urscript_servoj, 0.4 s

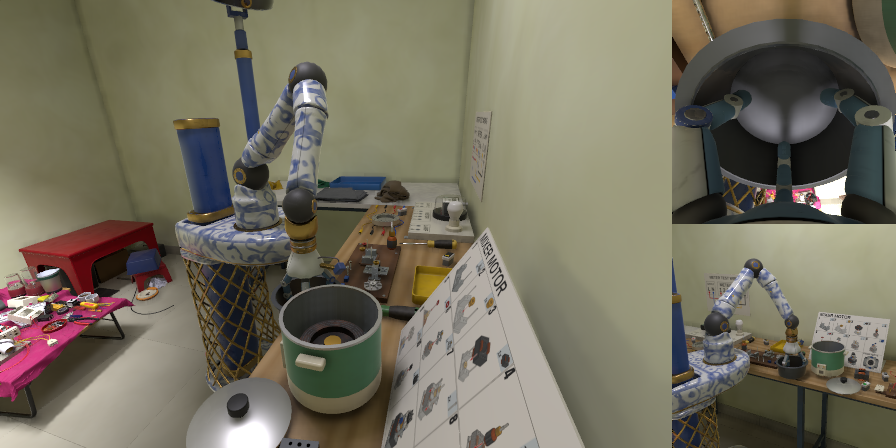R joints -6 41 -40 125 53 33 41, 386 -174 41, 0 0 -100, -43 -90 0, 87, tips 0 -49 147, 46 27 147, -45 26 147. Torso joints 559. Base. Camera 787 -667 467, -50 80 -33, 85 52 -5
servoj([-0.1101, 0.7214, -0.7054, 2.1807, 0.9216, 0.5706, 0.7221])
rq_move(99)
set_thumb([0.000, -0.049, 0.147])
set_index([0.046, 0.027, 0.147])
set_middle([-0.045, 0.026, 0.147])
set_torso([0.559])
set_base([0.000, 0.000, 0.0000])

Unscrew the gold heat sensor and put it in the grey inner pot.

servoj([-0.2247, 0.6509, -0.8616, 2.1619, 0.8025, 0.6962, 0.8463])
rq_move(157)
set_thumb([0.000, -0.034, 0.147])
set_index([0.031, 0.017, 0.147])
set_middle([-0.029, 0.016, 0.147])
